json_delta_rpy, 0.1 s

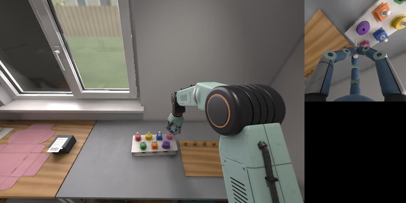R 544 93 217, -1 1 -100, 91 41 0, 7, tips 0 -11 146, 10 6 146, -11 6 146. Base. Camera 57 213 799, 81 3 -58, 4 -100 0

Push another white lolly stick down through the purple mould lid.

{"arm": {"position": {"x": -1.7, "y": 10.5, "z": -3.0}, "grip": 0.00}}
